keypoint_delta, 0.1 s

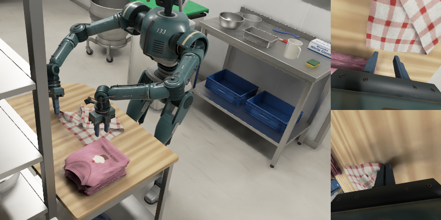R -399 1064 1368, 21 86 -46, -57 49 66, 2. L -150 1015 1191, 1 100 1, 72 -1 69, 40. Base. Camera 1892, 8 58 81, 99 -14 0

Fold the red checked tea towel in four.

R500500500497502503503498497 L482517492500500500500500500
